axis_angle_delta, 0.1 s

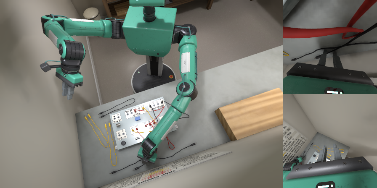R 674 -253 479, 65 -27 -71, -39 -92 0, 22. L 901 119 16, 50 -8 -87, 16 99 0, 22. Base. Camera 828 176 1033, -36 -17 -92, -21 97 -10

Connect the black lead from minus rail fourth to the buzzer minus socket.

right position: 0.0 0.0 0.0; rotation: -1.00 -0.10 0.00 0.1
left position: 0.1 0.0 0.1; gripper: 0.0
base: 0.0 0.0 0.0
